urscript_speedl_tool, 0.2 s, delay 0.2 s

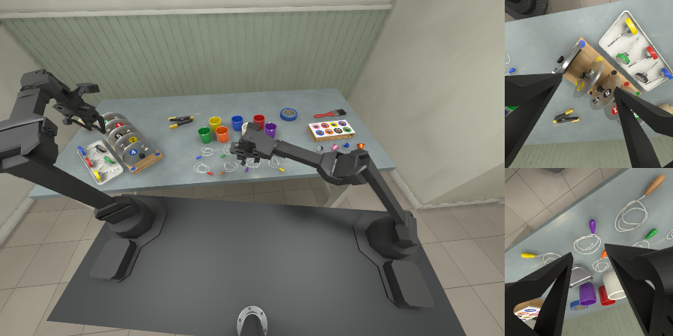R -13 584 482, 0 95 31, -99 -6 16, 41. L -614 439 518, 1 100 8, -96 -1 30, 66. Camera 698, 0 80 60, 100 0 0

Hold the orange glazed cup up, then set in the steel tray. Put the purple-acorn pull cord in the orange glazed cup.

speedl(in_tool([0.023, 0.002, 0.092, -0.07, -0.10, 0.06]), a=5) # right
rq_move(97) # right
speedl(in_tool([-0.165, -0.155, 0.083, -0.05, -0.29, 0.34]), a=5) # left
rq_move(0) # left
